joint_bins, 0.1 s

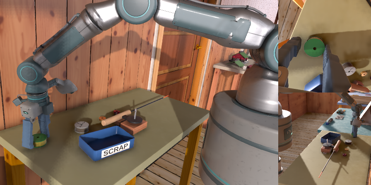R joints -29 74 58 -10 50 -159, 657 312 22, 3 -14 -99, 25 -96 14, 66. Torso joints 318. Camera 1 755 466, 50 -80 -32, -82 -56 11

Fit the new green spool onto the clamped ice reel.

128 128 128 128 128 128 142 128
